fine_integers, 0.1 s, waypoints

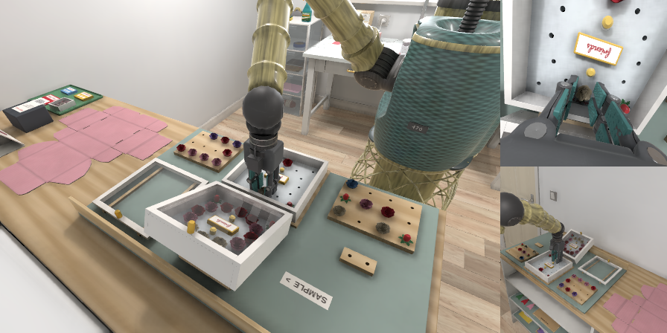R 756 -216 50, 0 0 -100, -16 99 0, 31. Base. Camera 1130 94 528, -56 -53 -64, -67 74 -4
75612,-21556,4999,2469,-31317,26,3069,0,0,0

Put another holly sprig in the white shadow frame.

75538,-21419,6164,2550,-31286,-15,3072,0,0,0
